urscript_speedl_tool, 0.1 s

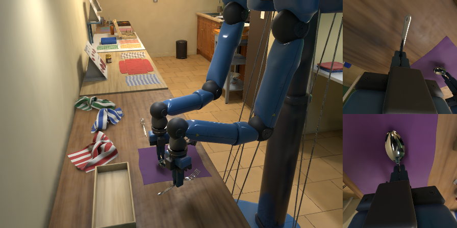R -61 706 1074, 0 100 0, -98 0 -20, 6. L 12 673 851, 0 100 0, -62 0 78, 7. Base. Camera 1540, -1 42 91, 100 2 0

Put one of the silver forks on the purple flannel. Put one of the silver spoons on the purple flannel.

speedl(in_tool([0.008, -0.006, 0.044, 0.00, 0.00, 0.00]), a=5) # right
rq_move(242) # right
speedl(in_tool([-0.019, -0.004, 0.001, 0.00, 0.01, -0.60]), a=5) # left
rq_move(242) # left
set_base([0.000, 0.000, 0.00])
